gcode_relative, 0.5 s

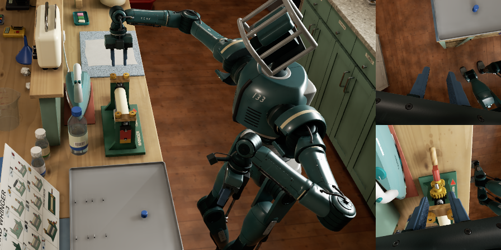R 407 -557 1080, 3 19 -98, -99 16 0, 38. L 350 292 1127, 27 1 -96, -55 -82 -16, 34. Base. Camera 952 1141 2286, -36 -67 -65, -91 40 9

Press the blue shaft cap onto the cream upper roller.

T1 G91 G1 X22.3 Y120.2 Z14.0 A3.7 B0.6 C5.1 S37.9
